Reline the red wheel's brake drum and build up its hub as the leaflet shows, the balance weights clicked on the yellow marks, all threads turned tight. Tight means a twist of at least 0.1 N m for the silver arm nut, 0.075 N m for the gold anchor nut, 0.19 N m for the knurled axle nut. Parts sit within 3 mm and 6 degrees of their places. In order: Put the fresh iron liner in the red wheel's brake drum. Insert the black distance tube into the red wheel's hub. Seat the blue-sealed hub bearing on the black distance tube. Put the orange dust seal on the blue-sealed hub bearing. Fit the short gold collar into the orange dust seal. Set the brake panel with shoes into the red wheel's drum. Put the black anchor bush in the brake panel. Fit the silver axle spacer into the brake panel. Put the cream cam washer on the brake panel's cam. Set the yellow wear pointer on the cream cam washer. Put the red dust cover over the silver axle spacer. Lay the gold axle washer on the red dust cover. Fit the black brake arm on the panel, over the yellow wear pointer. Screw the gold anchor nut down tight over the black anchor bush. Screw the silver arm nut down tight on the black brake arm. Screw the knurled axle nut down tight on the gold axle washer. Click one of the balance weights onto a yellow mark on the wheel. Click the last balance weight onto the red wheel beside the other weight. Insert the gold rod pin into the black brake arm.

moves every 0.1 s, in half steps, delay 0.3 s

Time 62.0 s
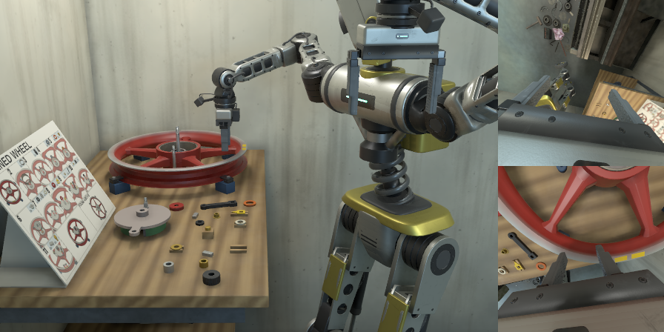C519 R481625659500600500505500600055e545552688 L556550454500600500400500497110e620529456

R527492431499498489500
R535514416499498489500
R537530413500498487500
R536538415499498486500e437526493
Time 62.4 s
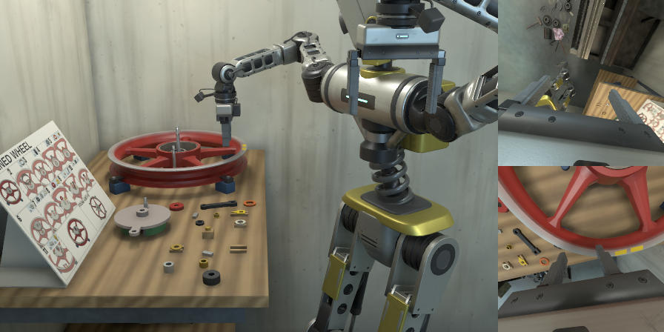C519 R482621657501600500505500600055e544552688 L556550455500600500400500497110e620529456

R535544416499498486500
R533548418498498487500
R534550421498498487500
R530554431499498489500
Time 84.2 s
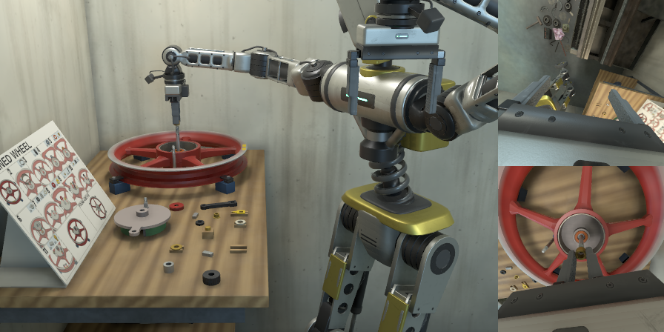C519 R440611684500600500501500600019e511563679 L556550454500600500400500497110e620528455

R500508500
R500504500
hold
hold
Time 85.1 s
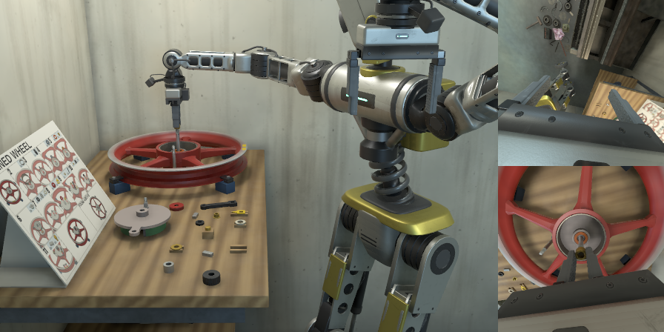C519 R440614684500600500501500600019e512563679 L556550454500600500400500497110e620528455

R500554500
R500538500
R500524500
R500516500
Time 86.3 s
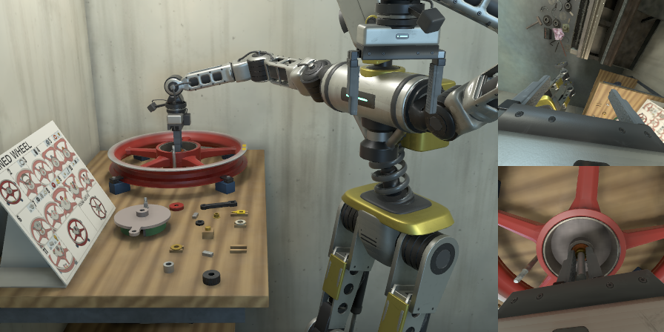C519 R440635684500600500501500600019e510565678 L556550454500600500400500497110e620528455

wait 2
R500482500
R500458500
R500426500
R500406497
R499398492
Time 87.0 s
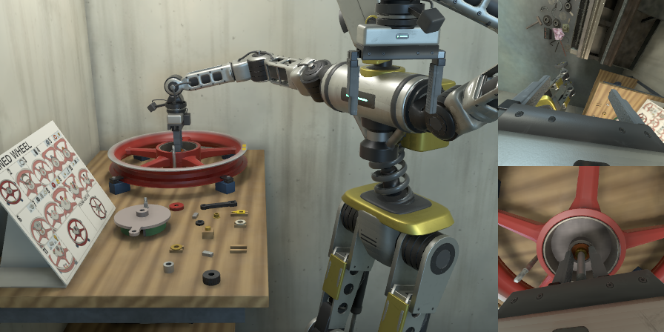C519 R440634684500600500501500600029e510565679 L556550454500600500400500497110e620528455

R497406479500500500517
R494442442
R492480408
R489504393
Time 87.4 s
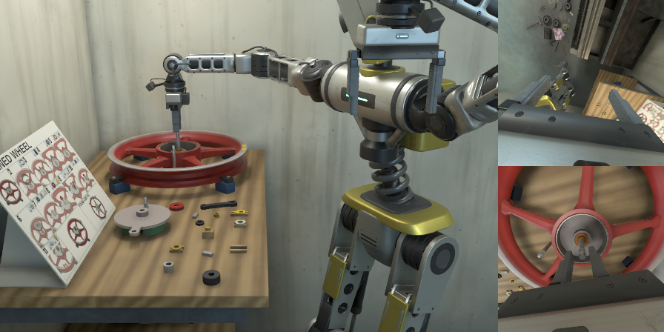C519 R440615683500600500501500600029e512563679 L556550454500600500400500497110e620528455

R490516392
R490522392
R490524394
R490524394
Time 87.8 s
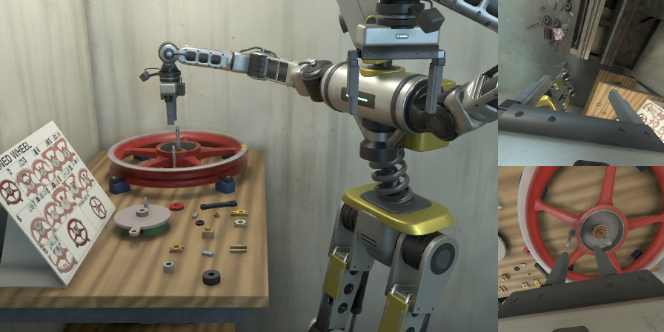C519 R438607666500600500501500600046e509565677 L556550454500600500400500497110e620528455

R490526394e457520464
R490526394e456520457
R489524396
R492526396
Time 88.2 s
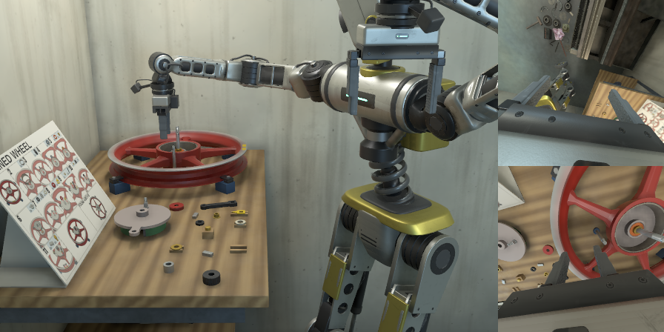C519 R436612643500600500501500600046e501570672 L556550454500600500400500497110e620528455

R490524394
R490524394
R489526396
R491528397
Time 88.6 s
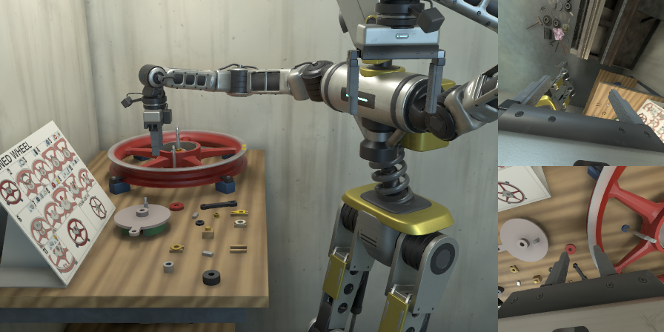C519 R434617623500600500501500600046e491575661 L556550454500600500400500497110e620528455

R491530397
R491534403
R492536414
R494534442
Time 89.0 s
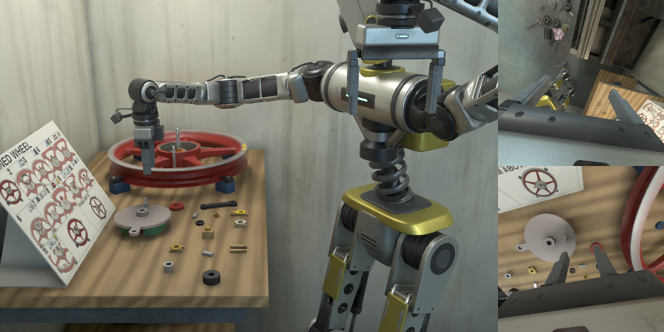C519 R431624596500600500501500600046e483580645 L556550454500600500400500497110e620528455

R498528469
R499516489
hold
hold
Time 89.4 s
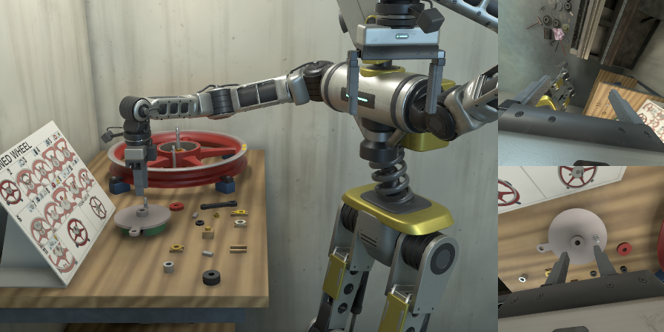C519 R430631578500600501501499600046e479584631 L556550454500600500400500497110e620528455

hold
hold
R499514502
R499530502
R499544502
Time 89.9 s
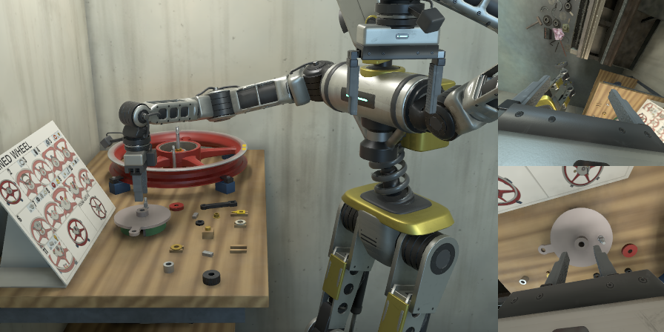C519 R429633577500600500501500600046e479585629 L556550454500600500400500497110e620528455

R499550502500502500500
R500542500
R500528500500500500500
R500512500
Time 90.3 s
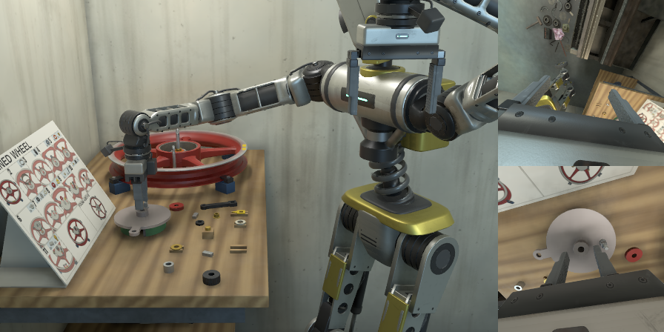C519 R429639577500600500501500600046e479587629 L556550454500600500400500497110e620528455

R500504500
hold
R500500500500500500460
R500498500500500500460
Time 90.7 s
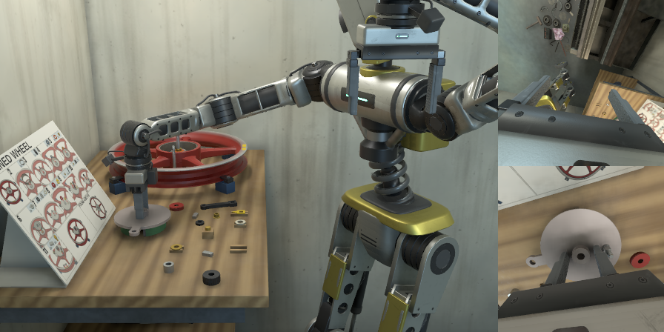C519 R429646577500600500502500600046e480590629 L556550454500600500400500497110e620528455

R500498500500500500465
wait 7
R500476500
R500452503
R500420516
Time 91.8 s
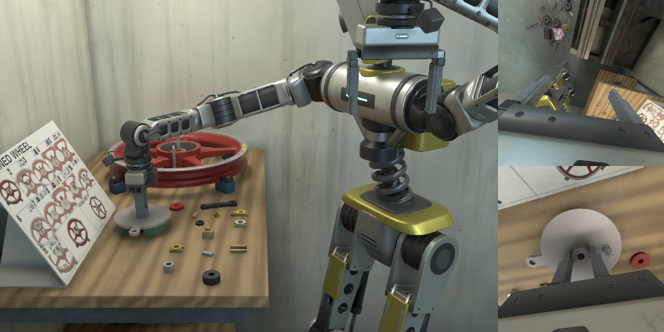C519 R429646577500600500502500600032e480590629 L556550454500600500400500497110e620528455

R504402535
R506404558
R506418576
R508434592
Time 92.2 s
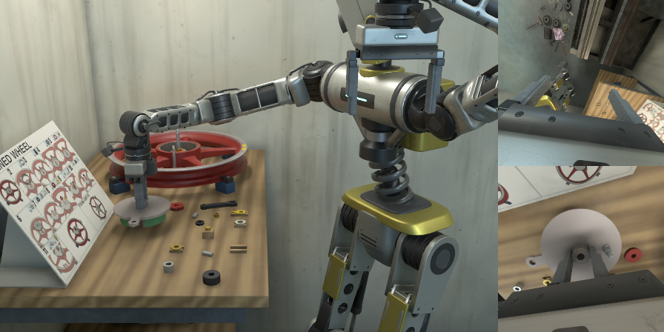C519 R429637579500600500502500600032e479586631 L556550454500600500400500497110e620528455

R509444597
R511454601
R512460603
R512464605
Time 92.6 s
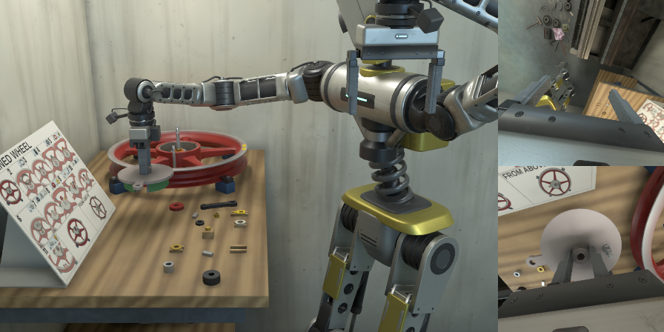C519 R431620594500600500502500600032e482579644 L556550454500600500400500497110e620528455

R510464606
R511464604
R511464604
R511464604
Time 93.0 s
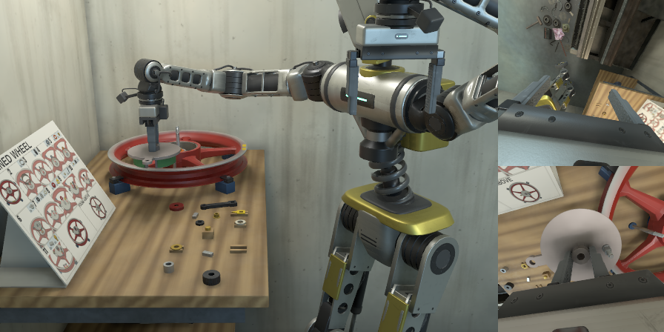C519 R433611617500600500502500600032e490574659 L556550455500600500400500497110e620528455

R511464604
R510464606
R510464606
R512468605
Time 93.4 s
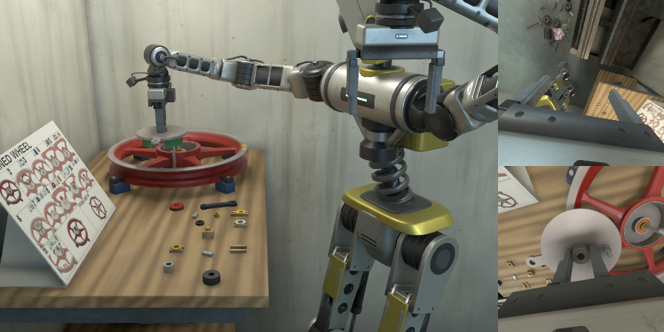C519 R435604640500600500501500600032e499569670 L556550455500600500400500497110e620528455

R512474605
R511486601
R510500593
R506514561
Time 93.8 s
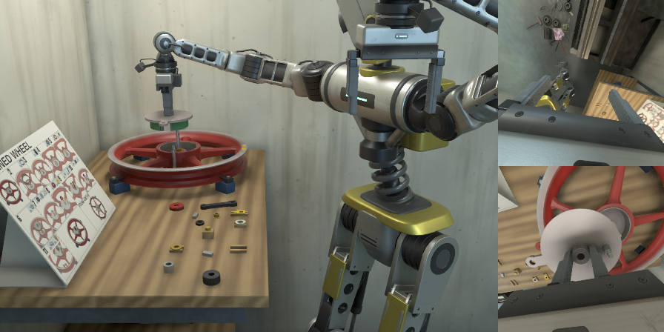C519 R438598664500600500501500600032e505565675 L556550455500600500400500497110e620528455

R504520530
R502516507
R500506500500498500500
R501500498
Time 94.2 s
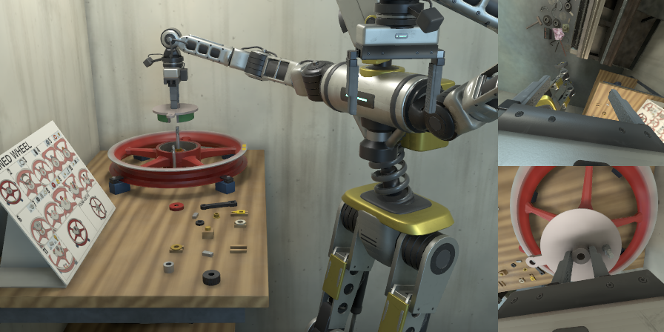C519 R440598683500600499502501600032e509564677 L556550455500600500400500497110e620528455

R501498498
hold
R501496498
hold
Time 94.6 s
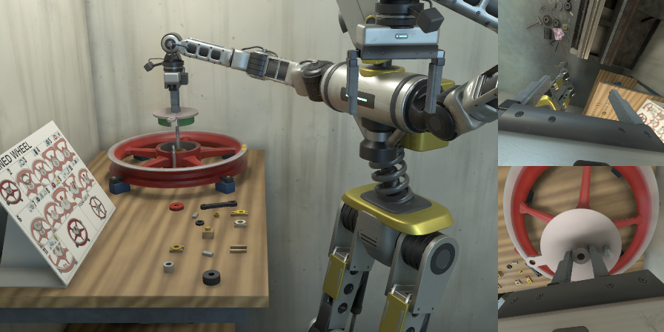C519 R439601684500600500501500600032e509564678 L556550455500600500400500497110e620528455

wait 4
R503496497
hold
hold
hold
R502496501
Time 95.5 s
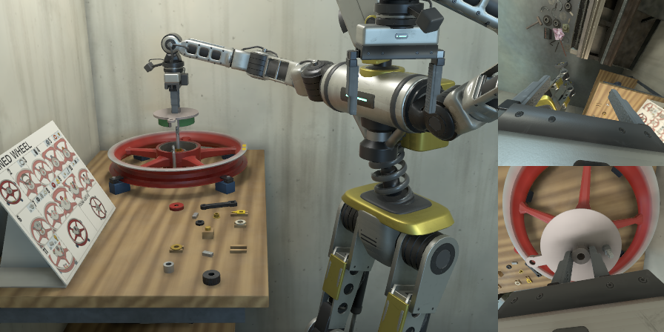C519 R440602684500600500501500600032e510564678 L556550455500600500400500497110e620528455

R503502500
R503506500
R500506500
R500504500
R501504498
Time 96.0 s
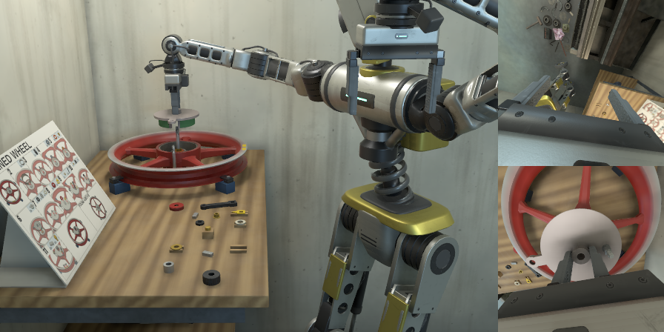C519 R440603684500600500501500600032e510563678 L556550455500600500400500497110e620528455

R501504498
hold
R503496500
hold
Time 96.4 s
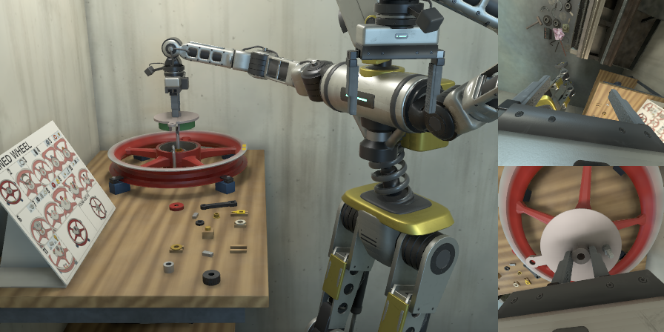C519 R440605684500600500501500600032e511563679 L556550455500600500400500497110e620528455

hold
R501510498
R501530498
R500546500
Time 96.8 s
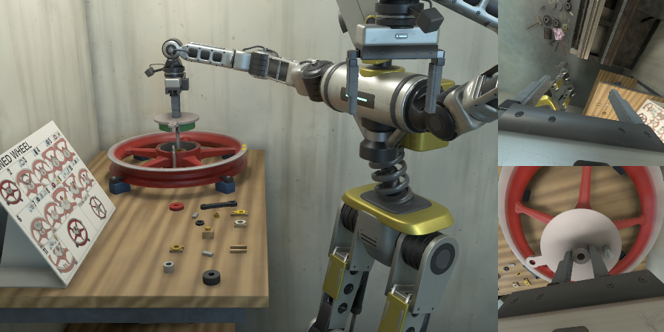C519 R440606684500600500501500600032e511563679 L556550455500600500400500497110e620528455

R500550500
R501540498
R503524500
R503508500
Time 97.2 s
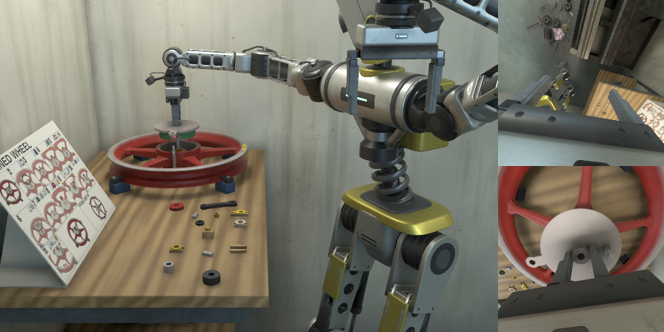C519 R440614684500600500501500600032e512563679 L556550455500600500400500497110e620528455

hold
hold
R500496500
R500500500
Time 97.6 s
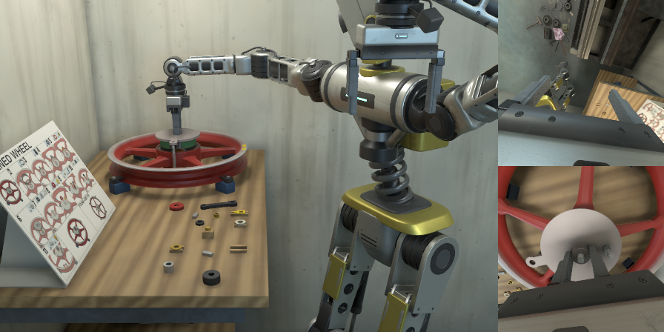C519 R440620684500600500501500600032e512563680 L556550455500600500400500497110e620528455

R501502498
R501504498
R501506498
R501506498
R501504498
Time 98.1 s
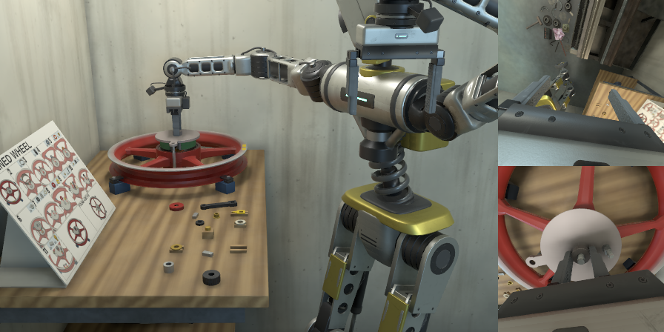C519 R440621684500600500501500600032e512563679 L556550455500600500400500497110e620528455

R502504501
R502504501
R500506500
R501506498
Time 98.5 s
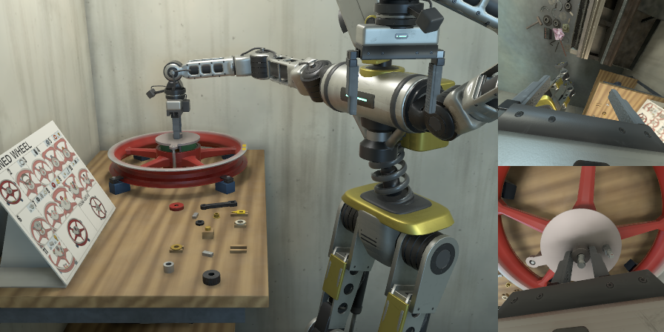C519 R440624684500600500501500600032e512563679 L556550455500600500400500497110e620528455

R501504498
R501504498
R501506498
R501506498
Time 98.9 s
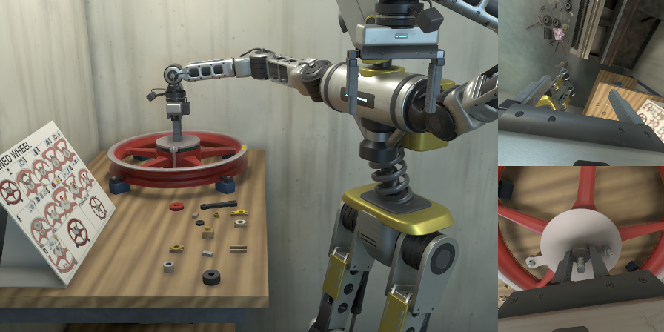C519 R440626684500600500501500600032e512564679 L556550455500600500400500497110e620528455

R500504500
R500504500
hold
hold
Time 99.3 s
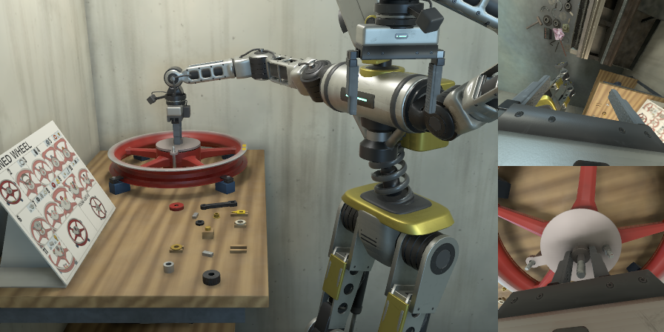C519 R440628684500600500501500600032e512564679 L556550455500600500400500497110e620528455

hold
R500496500
hold
hold
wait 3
